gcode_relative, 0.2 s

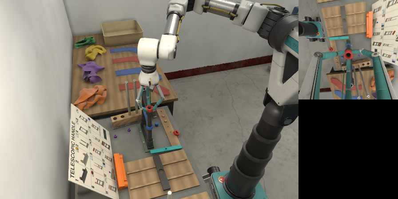R 552 -107 300, 0 0 -100, 88 -47 0, 27, tips 0 -20 198, 19 8 199, -17 11 199. Base. Camera 610 594 951, -6 -76 -65, -100 10 -2

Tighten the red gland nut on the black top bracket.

G91 G1 X0.0 Y0.0 Z0.0 A0.0 B0.0 C-0.9 S12.4
M100 (index) -0.8 1.2 0.1
